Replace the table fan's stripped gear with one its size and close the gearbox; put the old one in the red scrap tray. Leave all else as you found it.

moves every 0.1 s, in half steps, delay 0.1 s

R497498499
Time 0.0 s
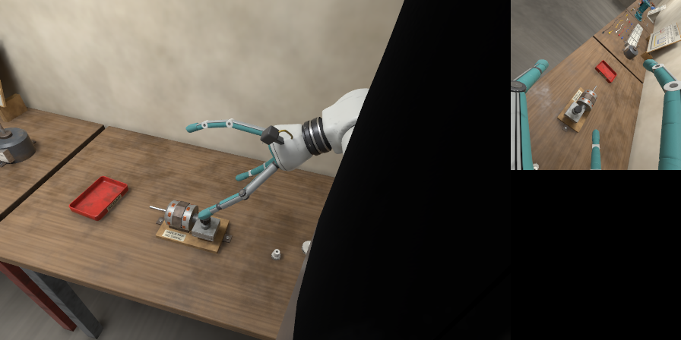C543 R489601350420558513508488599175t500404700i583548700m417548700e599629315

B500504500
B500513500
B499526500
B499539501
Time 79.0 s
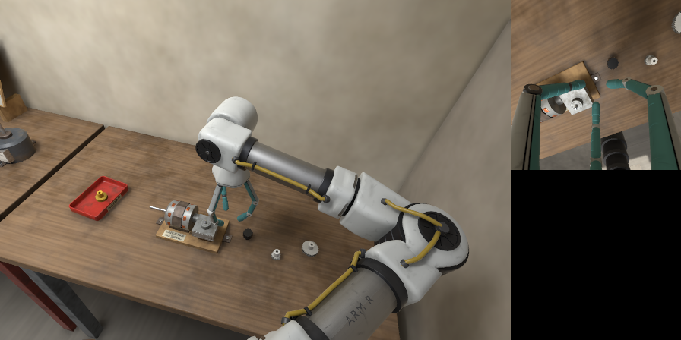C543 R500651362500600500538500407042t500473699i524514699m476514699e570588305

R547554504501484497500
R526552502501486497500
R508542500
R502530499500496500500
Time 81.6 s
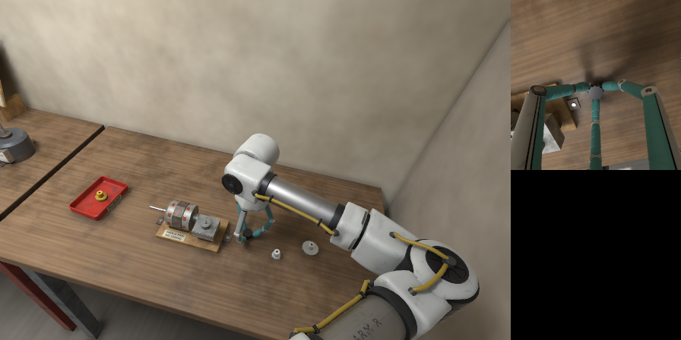C543 R511671363500600500550500413026t500480699i517510699m484509699e575599297

Rt500509497i487493495m513493495
Rt500512496i484491494m516491494
R497492499
R497482499
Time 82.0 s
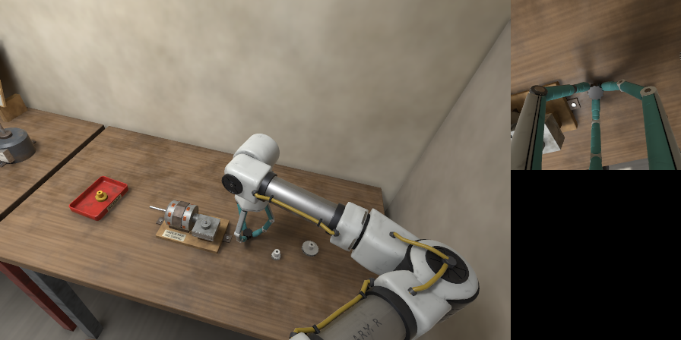C543 R511671363500600500550500413022t500482699i515508698m486509699e575599297

R497464499500494500500
R493444498500486500500
R484422497500478500500e497462505
R469406495500472500500e488452516
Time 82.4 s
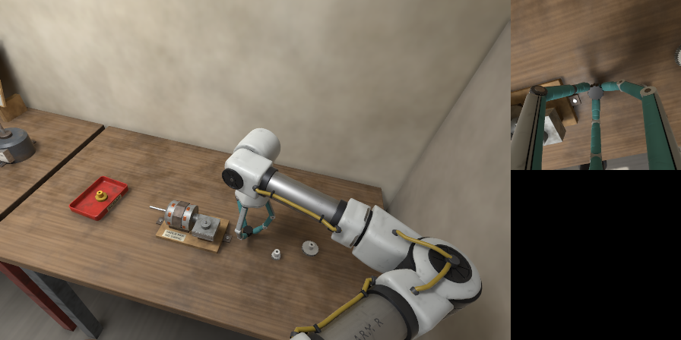C543 R511666363500600500552500415022t500482698i515508698m486509699e575597297

R448404493500466500500
R422416491497464499500
R408440487497466499500
R402464489499468498500
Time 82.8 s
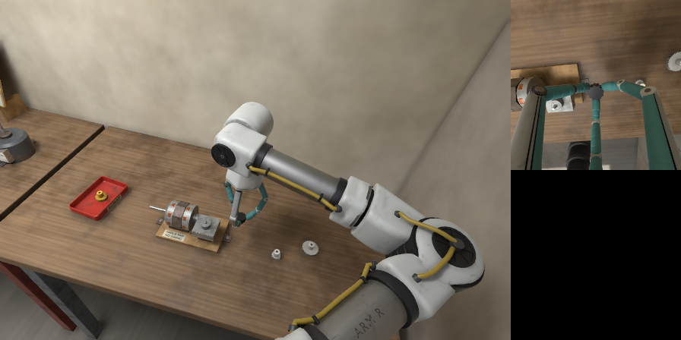C543 R503651362500600501568501426022t500482698i515508698m486509699e572589302

R410482488500472500500
R424494490501478502500e470494537
R443500491499484503500
R460504494500488500500i485493495m513491495
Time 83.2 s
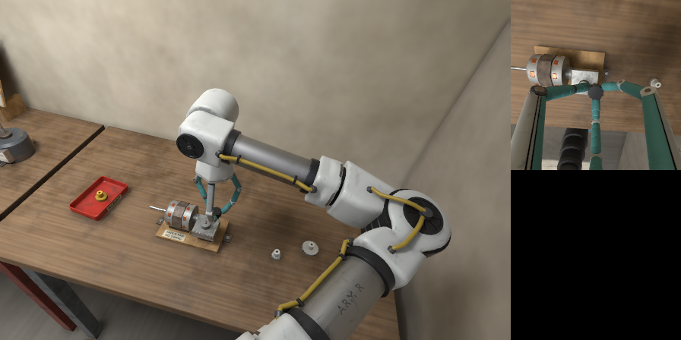C543 R488646361501600500580500439022t500482698i515508698m486509699e564586312

R475504495500492500500
hold
hold
hold
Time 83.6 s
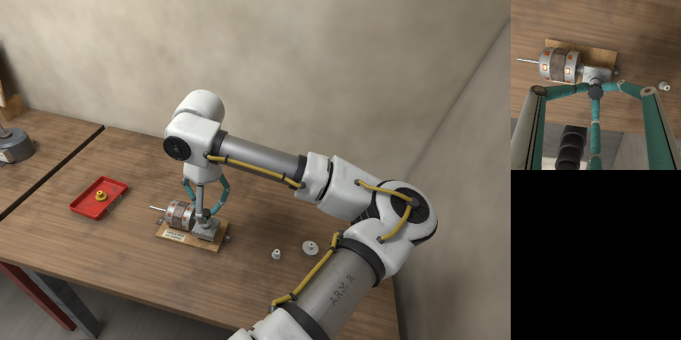C543 R482647360500600500583500444022t500482698i515509698m485508699e561586315

R497502499
R497504497
R497508497
R497510499
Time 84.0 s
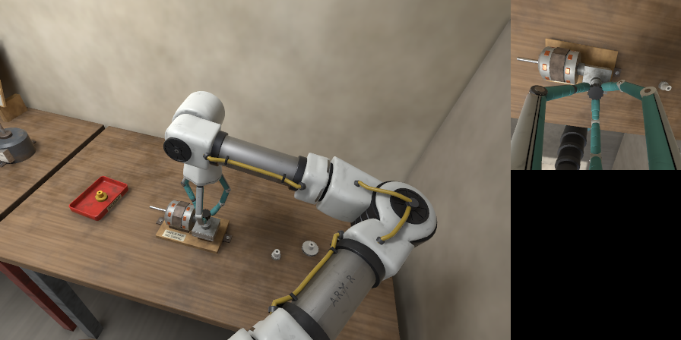C543 R482648360500600500583500444022t500482698i515509698m485508699e561586315

R497510499
R497510499
R497508499
R497506499
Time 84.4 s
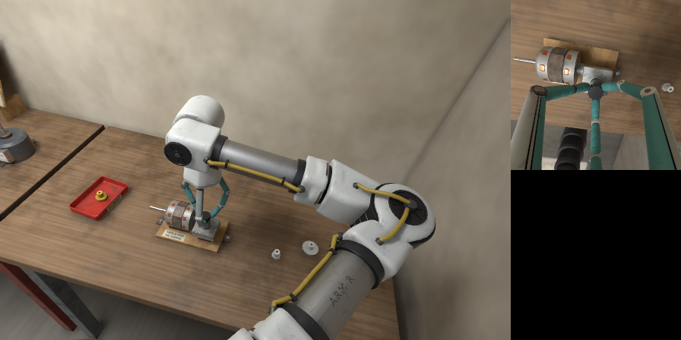C543 R482650360500600500583500444022t500482698i515509698m485508699e561587315

hold
R497500499
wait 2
R497500499500544500500t500515495i480488492m521488491
R497500499500590500500t500516494i478487491m522487490e505492494
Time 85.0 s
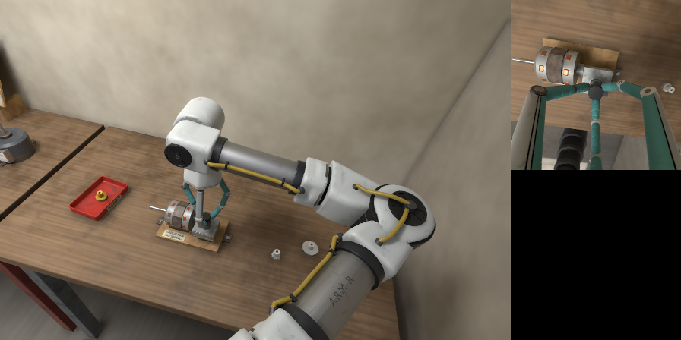C543 R482651360500600500583500444022t500482698i515509698m485508699e561588315

R497500499500624500500t500516494m522486490
R497500499500632500500i477488490
R499500498500634500500e505490494
R499500498500634500500
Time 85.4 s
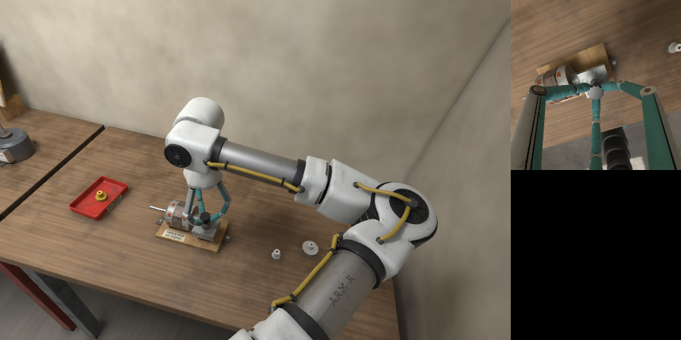C543 R482651360500600500535500406021t500482698i515508698m486509698e561586315

R499500498500634500500
R499500498500632500500e501488496
R499500498500632500500
R499500498500632500500
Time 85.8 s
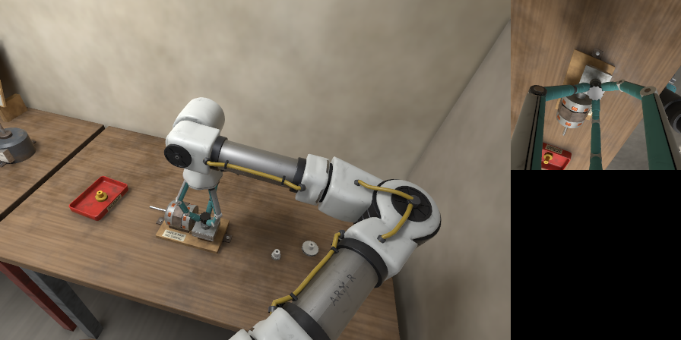C543 R482651360500600500456500410021t500482698i515508698m486508698e562584315

R499500498500634500500e501486496
R499500498500634500500
R499500498500634500500
R499500498500634500500e501486496
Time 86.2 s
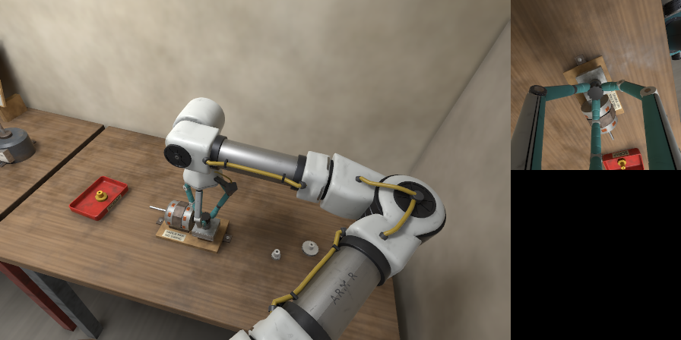C543 R482651360500600500404500471021t500482698i515508698m486508698e562581314

R499500498498634501500
R499500496498632501500
R499500496500632500500i477489491m521485490e499486496
R499500496500632500500
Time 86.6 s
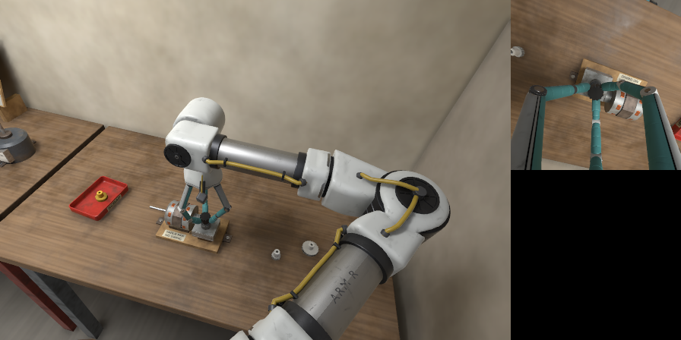C543 R482651360500600500413500549021t500483697i515508698m486509698e561579314

R499500496500634500500
R499500496500634500500e499486496
R497500497500634500500
R497500497500632500500
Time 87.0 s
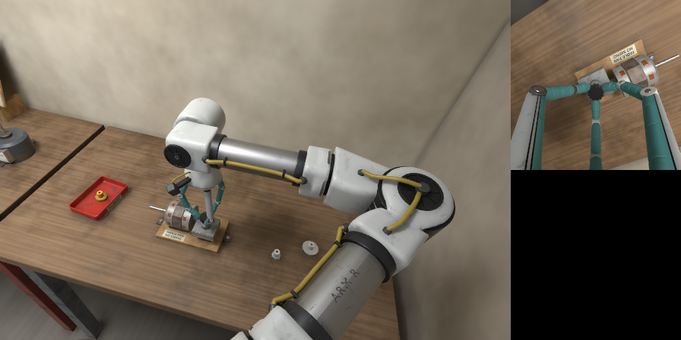C543 R482651360500600500476499597021t500483697i515509698m486508698e561576313

R497500497500632500500e499484496
R497500497498634501500
R497500497498634501500
R497500497500634500500e498480494
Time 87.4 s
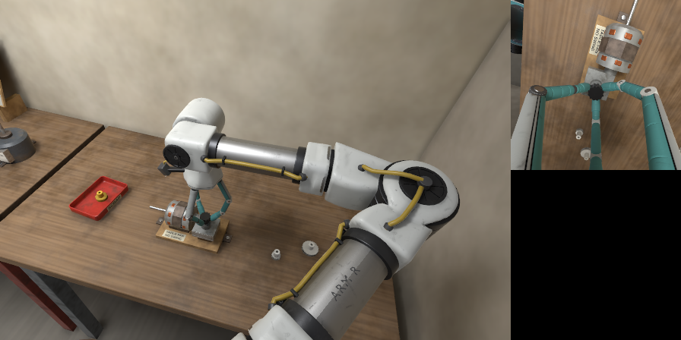C543 R482651360500600500554500584021t500483697i515509698m486508698e561572313

R497500497500632500500
R497500497500626500500
R497500499500588500500
hold
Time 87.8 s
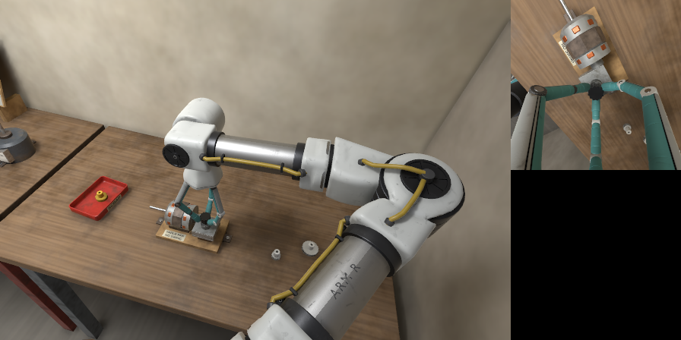C543 R482651360500600500598500520021t500483697i515508698m486508698e560569312

R497500499500514500500
hold
hold
R497500499500498500500t500511497i482491493m516488493
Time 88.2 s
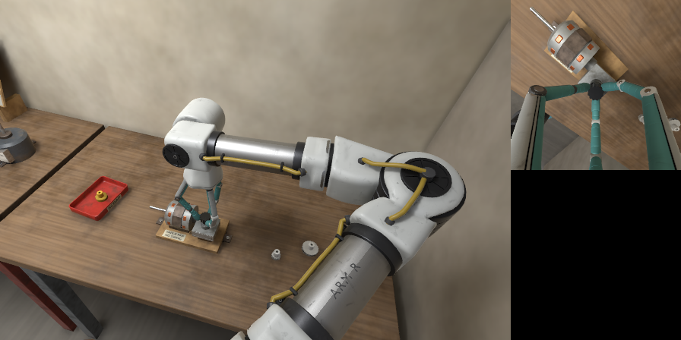C543 R482651360500600500600500499021t500482697i515508698m486508698e560568312

Rt500504499i494497498m506496498
R496498499500492500500t500499500i501500500m499500500
R496500499500480500500t500499500i501501500m499501500
R496500499500442500500t500498500i501501500m499501500e506506498
R497498499500404500500t500499500
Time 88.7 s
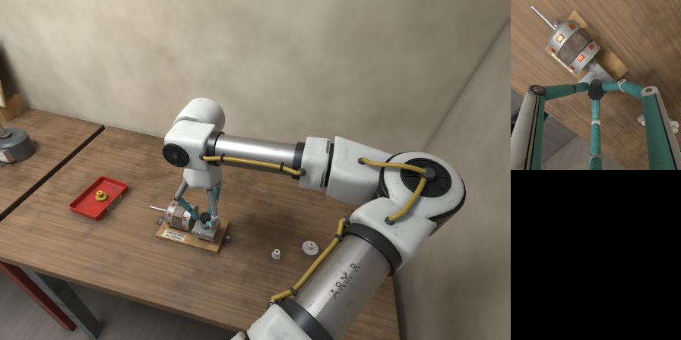C543 R482651360500600500600500504025t500481698i516510698m484509698e560569312

R497498499500378500500
R497496499500368500500t500501500
R497498499500366500500e508520500
R497498499500366500500
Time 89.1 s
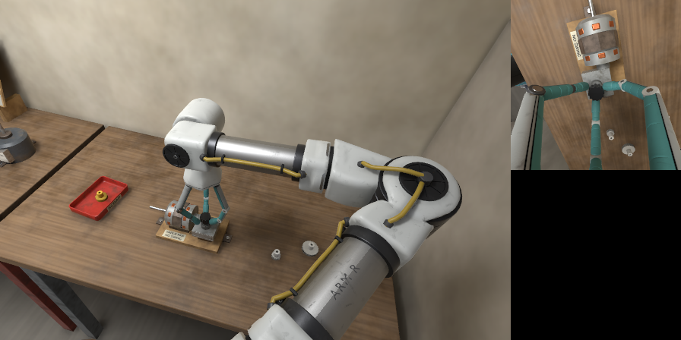C543 R482651360500600500577500563027t500480698i517510698m483510698e560571313

R497498499502366499500
R497498499500366500500
R497498499500366500500e506520500
R497498499500366500500
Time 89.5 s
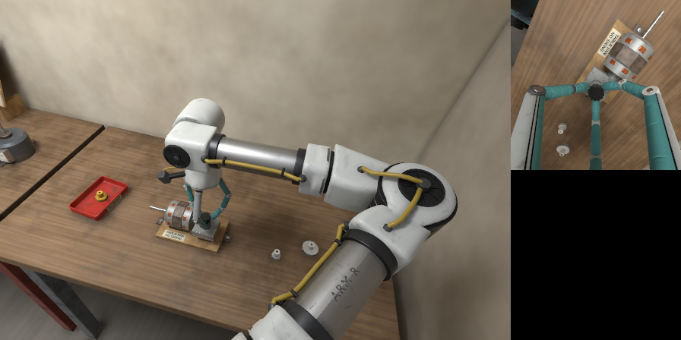C543 R482651360500600500506500600026t500481698i517510698m483510698e561575313

R497498499500364500500
R497498499500364500500e504518501
R497498499500366500500
R497498499502366499500
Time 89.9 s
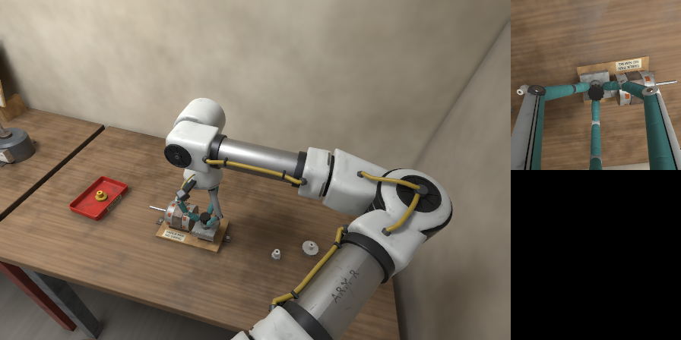C543 R482651360499600500431500572026t500481698i517510698m483510698e561578314

R497498499502366499500e501516502
R497498499501366497500
R497498499499366498500
R497498499500366500500
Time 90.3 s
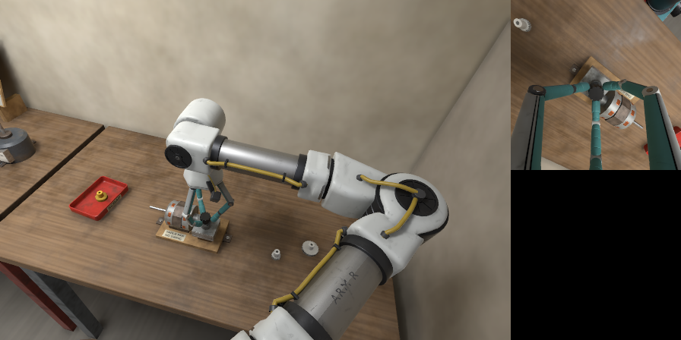C543 R482651360500600500400500499026t500481698i517510698m483510698e561580314

R497498499500364500500e504516499
R497498499500364500500
R497496499502366499500
R497498497500366500500e504514499
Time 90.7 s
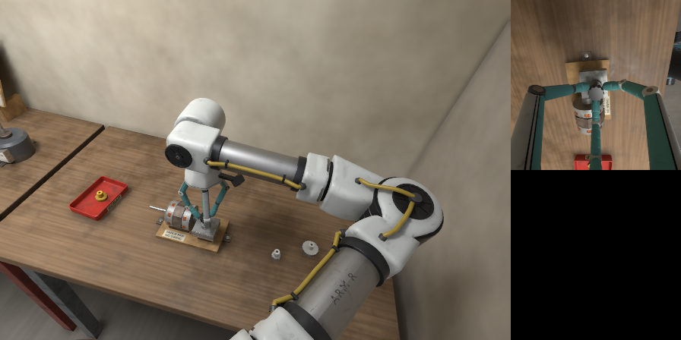C543 R482651360500600500433500426026t500481698i517510698m483510698e562583314

R499500498500366500500
R497498499500366500500
R497498499502366499500
R497498499502366499500e502512499
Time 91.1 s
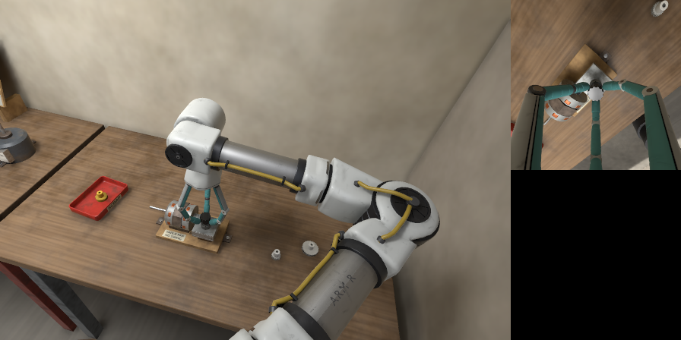C543 R482651360500600500508500400026t500480698i517510698m483510698e562586315

R497498499502364499500
R497496499500372500500
R497498499500410500500
hold
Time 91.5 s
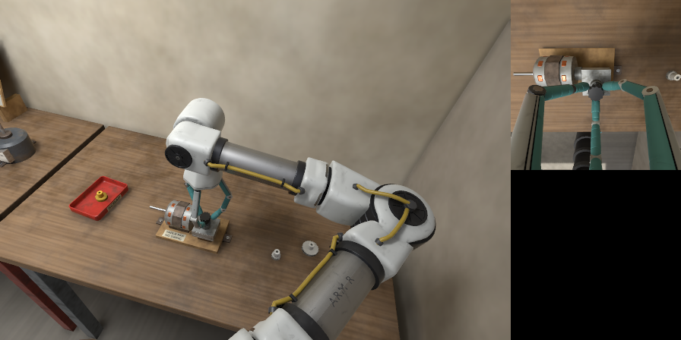C543 R482651360500600500578500438026t500481698i517510698m483510698e562588315

hold
hold
hold
Rt500501502i498499501m498501501
R497498497499500498500
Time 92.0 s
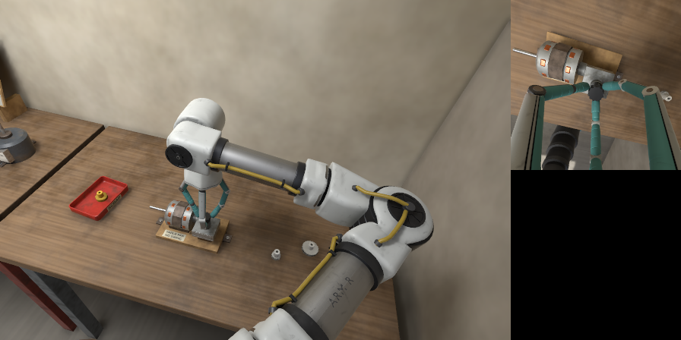C543 R482651360499600500589500454026t500481698i517510698m483510698e562589315

Rt500502501
R497498497499502498500t500501500i501500500
R497498499500512500500t500506498i492495498m508496498
R499498498500526500500t500510497i488493496m512493496
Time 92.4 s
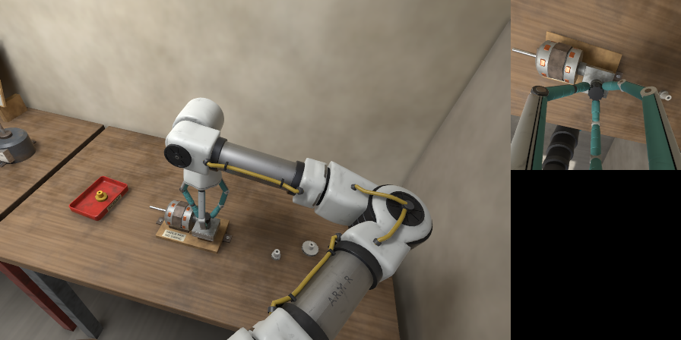C543 R482651360500600500588500453027t500481700i517510699m482511699e561589316

R499498498500562500500t500509497e505492494
R497498497502598499500t500511497i486493495m511493496
R497498499502622499500t500513496i483492494m513492495
R497498499500632500500t500514495i482491493m514491494e503488495
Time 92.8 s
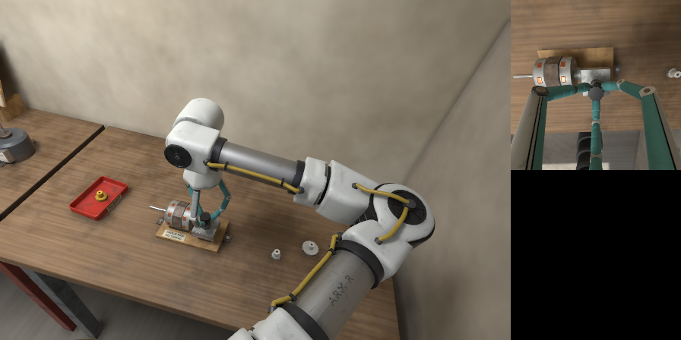C543 R482651360500600500562500422022t500483699i516508699m485509698e561587315

R499498498500634500500
R499498498500634500500m514491495
R497498497500634500500t500513496i482491493e503488495
R497498497500634500500
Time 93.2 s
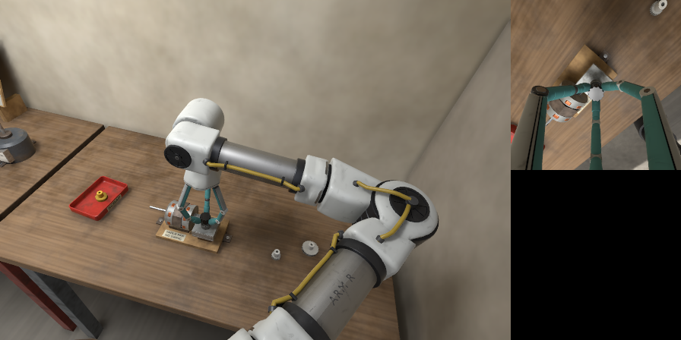C543 R482651360500600500486500401021t500483699i515508699m485509698e561585315

R497496497500634500500i481491493m516490494
R497498497500634500500t500516494i478490491m518489492e503486495
R497498499500634500500t500518494i476488490m521487492
R497498499500634500500t500519493i475487489m522487491
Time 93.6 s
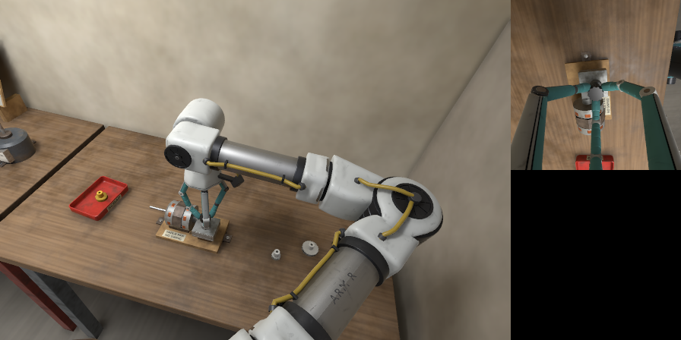C543 R482651360500600500418500443021t500483699i515508699m485509698e561583314

R497498499500634500500
R497498497500634500500t500512496i482492493m514491494e501486496
R497496497500634500500
R497496499500634500500
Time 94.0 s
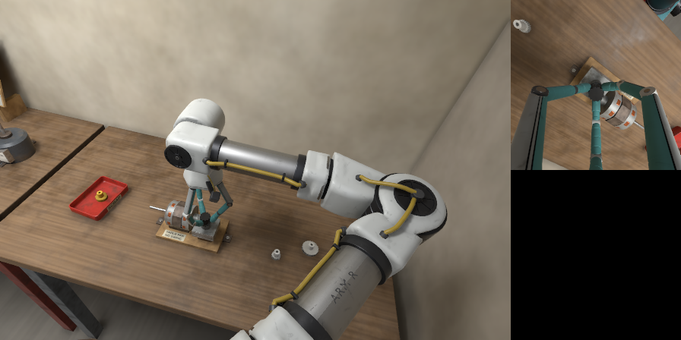C543 R482651360500600500402500520021t500484698i515509699m485509698e561581314

R497498499500634500500i483491493e499486496
R497498499500634500500
R497498499500634500500
R497498499500634500500e499486496
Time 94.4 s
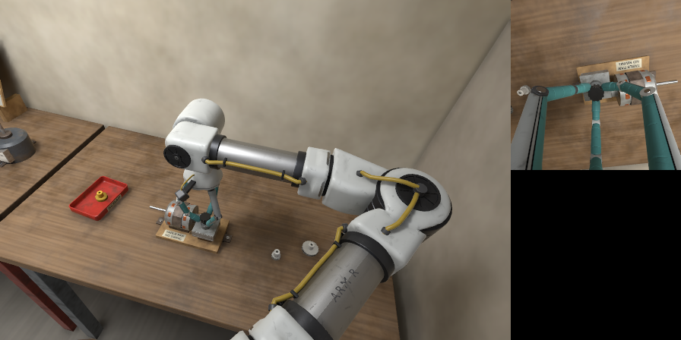C543 R482651360500600500448500585021t500484698i515509699m485509698e561577314

R497498499500634500500
R497498499500634500500
R497498499500636500500e500482494
R497498499500636500500
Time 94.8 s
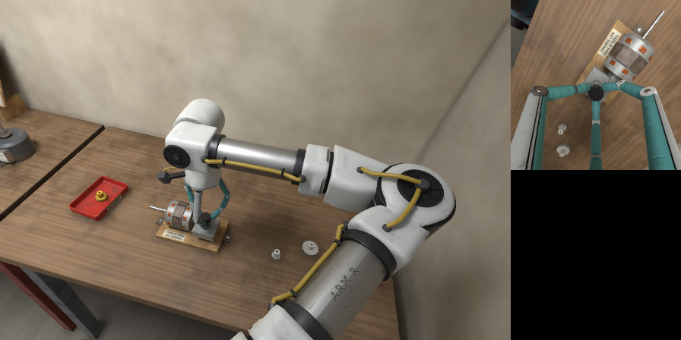C543 R482652360500600500527500596021t500484698i515509699m485509698e561575313

R497498499499634498500
R497498499500634500500e496480495
R499498498502634499500
R499496498502626499500
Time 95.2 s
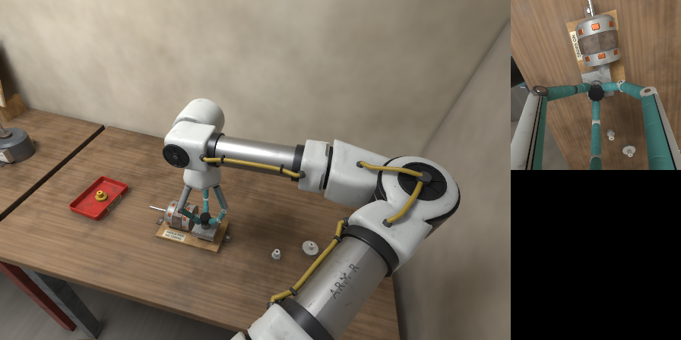C543 R482652360500600500589500546021t500484698i515509699m485509698e560571313

R499498498500588500500
R499498498500546500500t500514496i479490492m517489494
Rt500512496i481492493m514491495
hold
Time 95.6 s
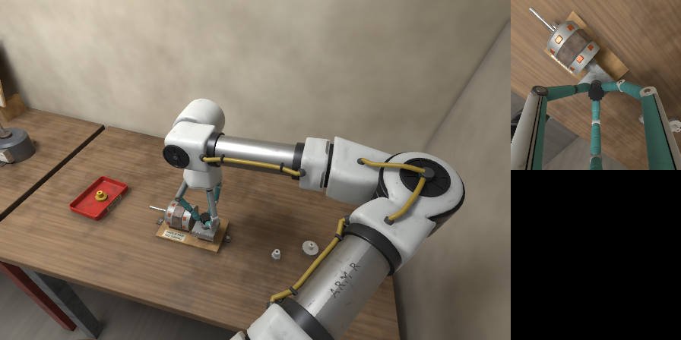C543 R482652360500600500600500499021t500483699i515508699m485509698e560569312

Rt500514496i479490492m517489494
Rt500512496i483492494m514491495
Rt500504499i494497498m505497499
R497496499500498500500t500499500i501500500m499500500
R497496499500494500500t500499500i501501500m499501500
R497498499500482500500t500499500i501501500m498501500
R497498499500444500500t500498500i501501500m498501500
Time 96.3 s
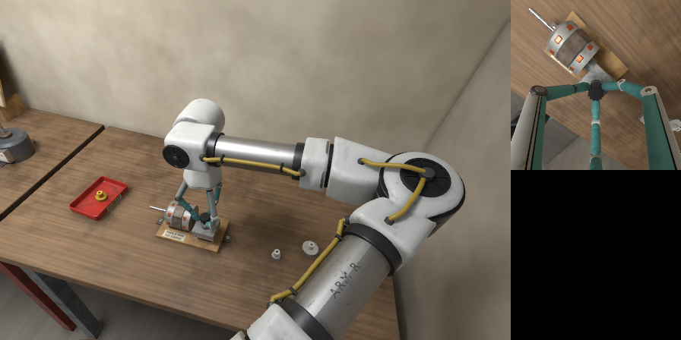C543 R482651360500600500600500499025t500481699i517509699m484509699e560569312

R497498499500404500500i502501500m498501500e504514501
R497498499500378500500t500498500m499501500
R497498499500368500500i502501500
R497498499500366500500t500498500m499501500
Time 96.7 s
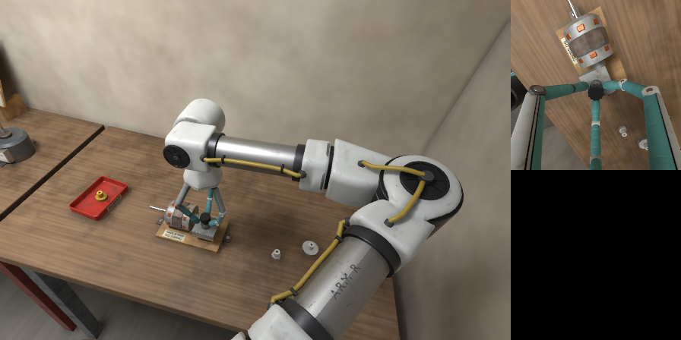C543 R482651360500600500589500545029t500479699i519510699m482511699e560570312

R497498499499364498500i501501500m498501500e505518503
R497498497499366498500m498501501
R497498499499366498500t500499501
R497498499500366500500e504520501
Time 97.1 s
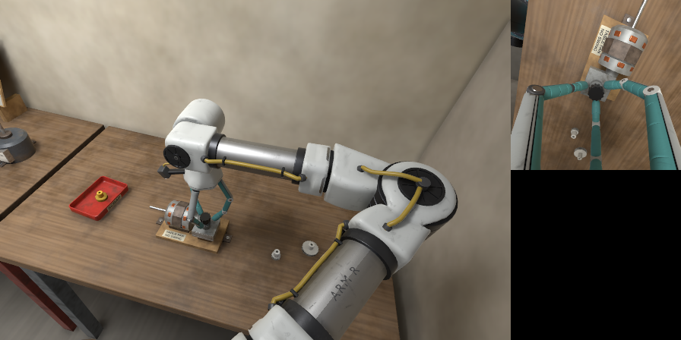C543 R482652360500600500528500596033t500477699i520511699m480512699e561574313

R497498499500364500500t500499500i501501500
R497498499500364500500
R497498499500364500500e503518501
R497498499500366500500
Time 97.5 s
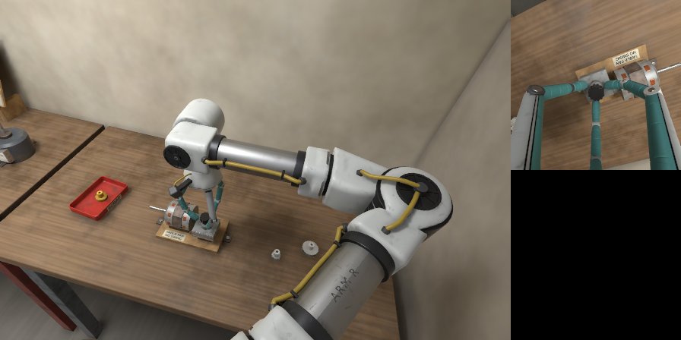C543 R482651360500600500448500586035t500476699i521512699m480512700e561577314

R497496499500366500500
R497496497500366500500e501516502
R497498499499366498500
R497498499499364498500
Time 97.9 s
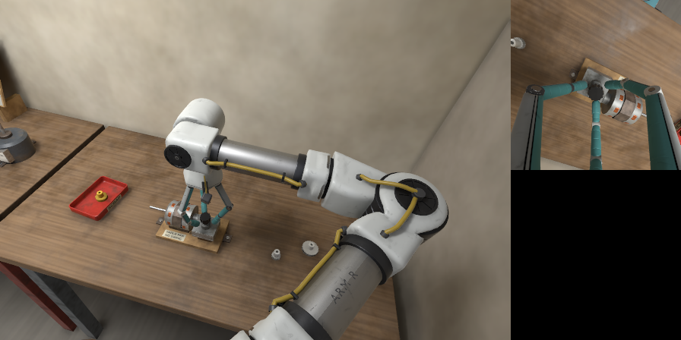C543 R482651360500600500402500520035t500476699i521512699m480512700e561580314

R497498499500364500500e501518502
R497498499500364500500
R497498499500366500500
R497498499500366500500e504514499
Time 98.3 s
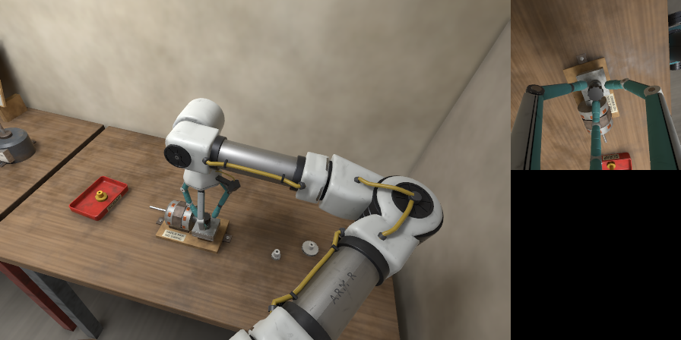C543 R482651360500600500419500442035t500476699i521512699m480512700e561583315

R497498499500366500500
R497498499500366500500
R497498499500366500500e504514499
R497498499502364499500
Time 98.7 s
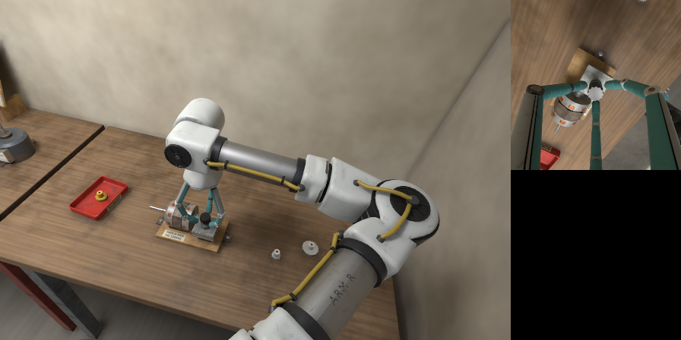C543 R482651360500600500487500401035t500476699i521512699m480512700e561585315

R497498499500364500500
R497498497500364500500e502516499
R497498499500374500500
R497498499500412500500
